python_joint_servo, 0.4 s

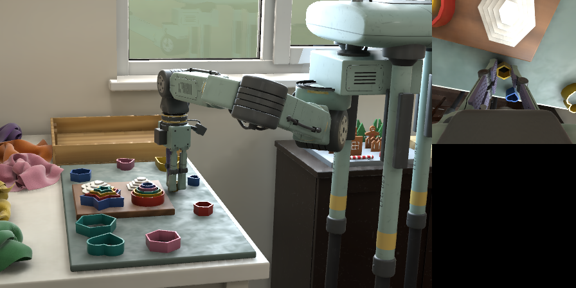R joints -52 108 81 130 -109 -85 -93, 569 -98 38, 0 0 -100, 25 -97 0, 26. Torso joints 618. Base. Camera 872 1527 547, -24 -94 -24, -97 24 2
arm.servo_j([-0.908, 1.876, 1.412, 2.264, -1.905, -1.491, -1.620])
arm.gripper.move(0.026)
torso.move(0.618)
base.move(0.000, 0.000, 0.000)

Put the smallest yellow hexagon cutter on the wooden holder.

arm.servo_j([-0.912, 1.888, 1.376, 2.253, -1.936, -1.514, -1.613])
arm.gripper.move(0.021)
